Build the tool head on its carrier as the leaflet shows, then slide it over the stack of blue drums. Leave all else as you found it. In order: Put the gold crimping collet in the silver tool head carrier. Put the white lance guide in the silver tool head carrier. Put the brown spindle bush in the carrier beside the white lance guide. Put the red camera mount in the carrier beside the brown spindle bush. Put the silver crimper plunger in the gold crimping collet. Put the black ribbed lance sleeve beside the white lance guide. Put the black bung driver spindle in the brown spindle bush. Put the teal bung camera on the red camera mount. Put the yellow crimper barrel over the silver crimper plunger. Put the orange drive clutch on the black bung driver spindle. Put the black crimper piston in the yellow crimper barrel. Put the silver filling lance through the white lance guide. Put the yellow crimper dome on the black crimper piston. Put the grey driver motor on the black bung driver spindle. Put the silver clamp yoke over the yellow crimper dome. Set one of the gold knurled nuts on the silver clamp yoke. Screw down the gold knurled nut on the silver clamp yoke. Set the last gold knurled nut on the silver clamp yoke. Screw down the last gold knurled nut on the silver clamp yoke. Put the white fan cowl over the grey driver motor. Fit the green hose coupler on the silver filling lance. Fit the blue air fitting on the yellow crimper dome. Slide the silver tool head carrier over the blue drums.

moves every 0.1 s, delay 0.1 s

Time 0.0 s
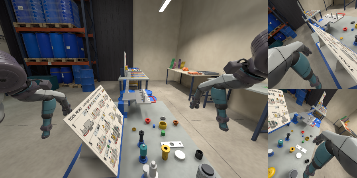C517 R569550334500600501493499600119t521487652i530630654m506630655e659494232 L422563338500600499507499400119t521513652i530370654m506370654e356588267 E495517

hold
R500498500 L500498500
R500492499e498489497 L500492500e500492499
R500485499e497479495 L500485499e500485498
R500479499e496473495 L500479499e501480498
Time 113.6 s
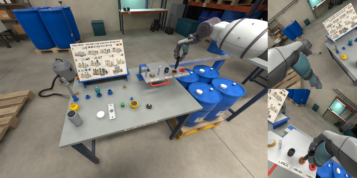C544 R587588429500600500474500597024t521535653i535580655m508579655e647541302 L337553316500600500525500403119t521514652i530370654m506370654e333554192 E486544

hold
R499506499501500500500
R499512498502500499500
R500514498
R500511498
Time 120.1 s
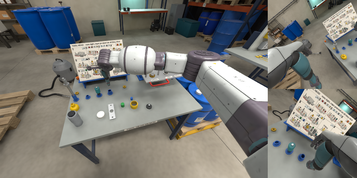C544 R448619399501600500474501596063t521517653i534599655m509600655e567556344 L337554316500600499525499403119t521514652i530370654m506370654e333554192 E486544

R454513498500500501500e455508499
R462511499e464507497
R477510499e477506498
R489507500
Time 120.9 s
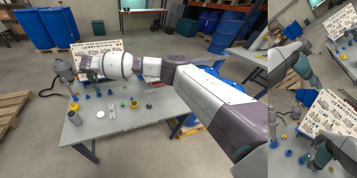C544 R425626398500600500473500596063t521517653i534599655m509600655e544560343 L337553316500600500524500403119t521514652i530370654m506370654e333554192 E486544

hold
hold
hold
R500501501
hold
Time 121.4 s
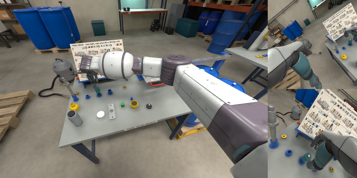C544 R425626398500600500473500596063t521517653i534599655m509600655e544560343 L337553316500600500525500403119t521514652i530370654m506370654e333554192 E486544

hold
hold
R500508500t500506500i500496500m501496500
R500517500t500507500i500495500m501494500
R500525500i500495500
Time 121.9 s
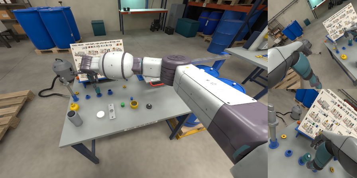C544 R425627398500600500473500596061t521518653i534599655m509599655e544561343 L337553316500600500525500403119t521514652i530370654m506370654e333554192 E486544

R500526500t500504500i500494500m500494500
R500522500t500504500i500494500m500494500e498509497
R500515500t500504500i500494500m500494500e499504498
R500507499t500504500i500494500m500494500
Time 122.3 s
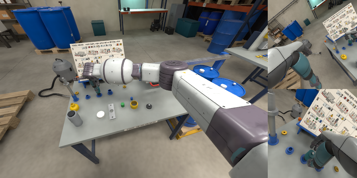C544 R425638398500600499473501596046t521525653i534591655m509591655e543567342 L337553316500600500524500403119t521514652i530370654m506370654e333554192 E486544

Rt500504500i500494500m500494500
Rt500505500i500494500m500494500
Rt500505500i500494500m500494500
Rt500500499i500497500m500497500
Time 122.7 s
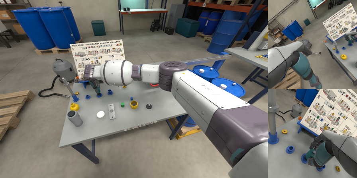C544 R425640398500600500473500596033t522530654i534583655m509583655e543567342 L337554316500600500525500403119t521514652i530370654m506370654e333554192 E486544

Rt500509498i499495499m499496498
Rt501519495i499492497m499492496
Rt502526493i499489496m499490495
R500499500t502524494
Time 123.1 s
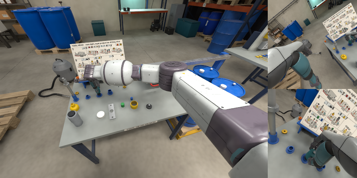C544 R425640398500600500473500596030t521531653i534581655m509581654e543567342 L337554316500600500525500403119t521514652i530370654m506370654e333554192 E486544

R500492501i498488497m500489496
R500484501
R500478500
R500478499
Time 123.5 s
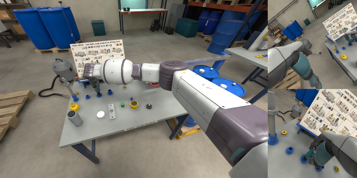C544 R425637399500600500473500596029t521532653i534581655m509581654e543566342 L337554316500600500525500403119t521514652i530370654m506370654e333554192 E486544

R500486500
R500495500
hold
hold
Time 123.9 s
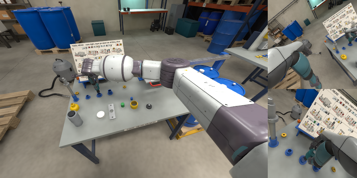C544 R425631398500600500473500596029t521532653i534581655m509581654e544564343 L337554316500600500525500403119t521514652i530370654m506370654e333554192 E486544

R503489501e503492502
R508478503e509486504
R518468507e518482505
R528466510e527482504
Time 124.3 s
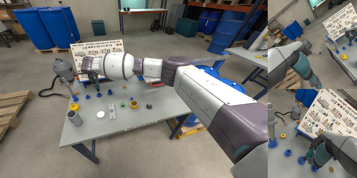C544 R426626399500600500473500596029t521532653i534581655m509581654e546560343 L337554316500600500525500403119t521514652i530370654m506370654e333554192 E486544

R535462513500500500500e532479504
R540466514e536482502
R542468516e536483501
R542469517e536484499
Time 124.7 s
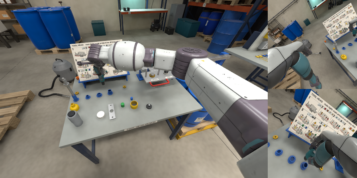C544 R442610405500600500473500596029t521532653i534581655m509581654e563551345 L337554316500600500524500403119t521514652i530370654m506370654e333554192 E486544

R542471516e537486497
R543472516e535486496
R545473516e535487495
R546474516e534488494
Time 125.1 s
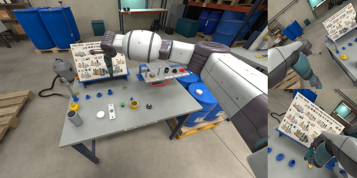C544 R461598412500600500473500596029t521532653i534581655m509581654e578545343 L337554316500600500524500403119t521514652i530370654m506370654e333554192 E486544

R546477515e535490492
R547478515e534490491
R549481514e536491489
R550483513e535493488
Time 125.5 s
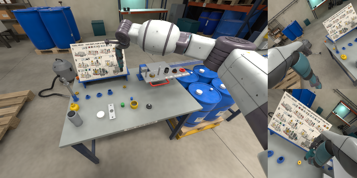C544 R479589417500600500473500596029t521532653i534581655m509581654e590542340 L337554316500600500524500403119t521514652i530370654m506370654e333554192 E486544

R550485512e534495487
R551486511e533495486
R552491510e534497484
R553492510e533497483
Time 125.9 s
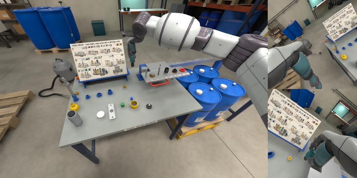C544 R500582422500600500473500596029t521532653i534581655m509581654e605539335 L337553316500600500524500403119t521514652i530370654m506370654e333554192 E486544

R553494509e531499483
R553495509e530499482
R553498507e530501481
R553498507e529501480
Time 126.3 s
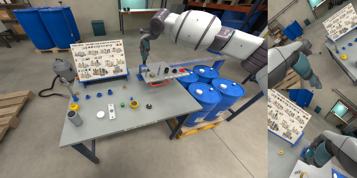C544 R523580426500600500473500596029t521532653i534581655m509581654e618539327 L337554317500600500524500403119t521514652i530370654m506370654e333554192 E486544

R554501506e527502481
R554501506e526501480
R554504505e525502479
R553503505e524501478
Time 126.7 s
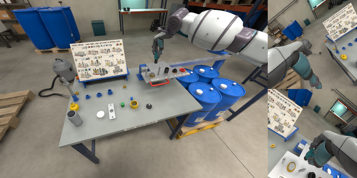C544 R546580429500600500473500596029t521532653i534581655m509581654e630539319 L337553316500600500524500403119t521514652i530370654m506370654e333554192 E486544

R553506504e521502481
R554507504500500500500e520503481
R554506505e518502482
R553506505e516501483
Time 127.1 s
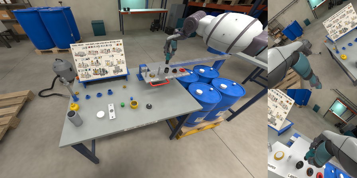C544 R570582430500600500473500596029t521532653i534581655m509581654e640540310 L337553316500600500524500403119t521514652i530370654m506370654e333554192 E486544

R553508504e515502483
R552510504e513502485
R547511504
R540513504i498487496m500490497
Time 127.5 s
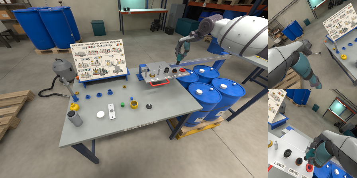C544 R592586432500600500473500596029t521532653i534581655m509581654e646541303 L337553316500600500524500403119t521514652i530370654m506370654e333554192 E486544

R526513502
R513511501
R504506500
R501502500
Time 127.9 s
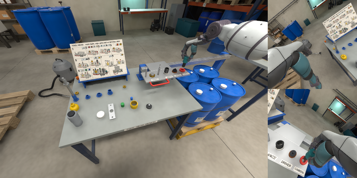C544 R604591433500600500473500596029t521532653i534581655m509581655e648543301 L337553316500600500525500403119t521514652i530370654m506370654e333554192 E486544

hold
hold
hold
R500506500
R500513500
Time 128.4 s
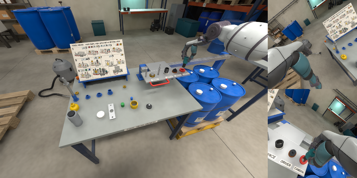C544 R605592433500600500473500596029t521532653i534581655m509581655e648543300 L337553316500600500525500403119t521514652i530370654m506370654e333554192 E486544

R500516500
R500514500
R500511500
R500508500501500500500
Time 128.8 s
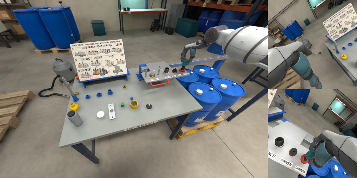C544 R605598433500600500473500596029t521532653i534581655m509581655e648545300 L337553316500600500525500403119t521514652i530370654m506370654e333554192 E486544

hold
hold
hold
Rt503523494i497487496
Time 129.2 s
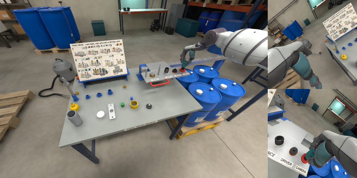C544 R605600433500600501473500596029t521532653i534581655m509581655e648545300 L337553316500600500525500403119t521514652i530370654m506370654e333554192 E486544

R500502500
R500511500
R500520500
R500521500
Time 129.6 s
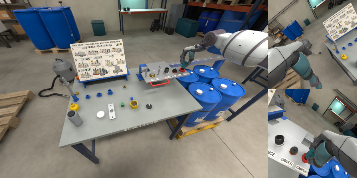C544 R605603433501600500473500596029t522532653i534581655m509581655e648546300 L337553316500600500525500403119t521514652i530370654m506370654e333554192 E486544

R501516500
R501509500
R500502500e500496500
Re500496500
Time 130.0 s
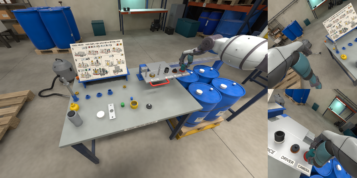C544 R605608434500600501473500596029t522532653i534581655m509580654e648548300 L337553316500600500525500403119t521514652i530370654m506370654e333554192 E486544

R500502500
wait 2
R500501500t501512497i499493498m500495498
R500500500t500499500i500499500m500499500
Ri500501500m500501500
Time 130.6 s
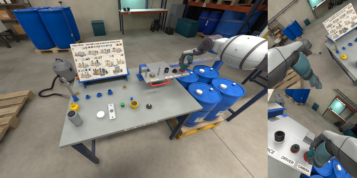C544 R605609434500600501473500596030t522531653i534581655m509581655e648547300 L337554316500600500525500403119t521514652i530370654m506370654e333554192 E486544

hold
Rt500501500i500501500m500501500
R500499500t500499500i500501500m500501500
R500494500t500496500i500505500m500505500
R500488500t500492499i499510499m500511499
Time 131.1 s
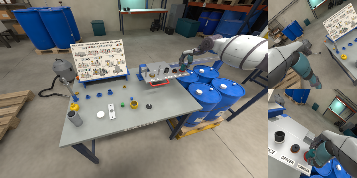C544 R605608433501600500473500596034t522529653i534584655m509583655e648547300 L337554316500600500525500403119t521514652i530370654m506370654e333554192 E486544

R500481500t500490500i499512500m500513500
R499477499t500490500i500511500m500512500
R497480497500501500500t500490500i500510500m500510500
R493487494t500490500i500510500m500510500
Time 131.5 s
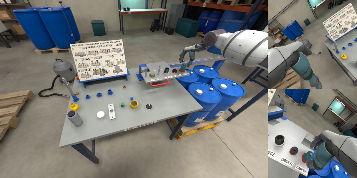C544 R605599433500600501474499597063t521516653i534599655m509599655e649545300 L337554316500600500525500403119t521514652i530370654m506370654e333554192 E486544

R482494486499503499500t500489500i500510500m500510500
R471496477499505500500t500491500i500508500m500508500
R463498469500507500500t500496500i500505500m500505500
R459498465500508500500e507495491
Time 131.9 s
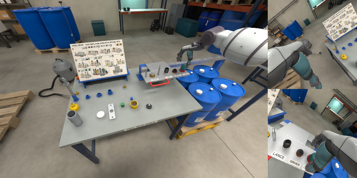C544 R596597426501600500479500598084t521505653i533609655m509609655e650544297 L337554316500600500525500403119t521514652i530370654m506370654e333554192 E486544

R456499464499507500500
R456499465499507500500
R456501465499508500500
R456502465499508500500
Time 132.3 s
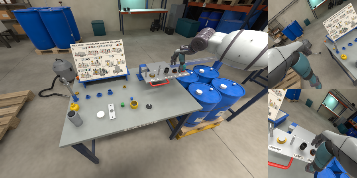C544 R575597409501600501493499600085t521505653i533610655m509611655e653544295 L337554316500600500525500403119t521514652i530370654m506370654e333554192 E486544

R455504467499507500500e494499509
R454505468499507500500
R453506469499507500500
R453510470499508500500
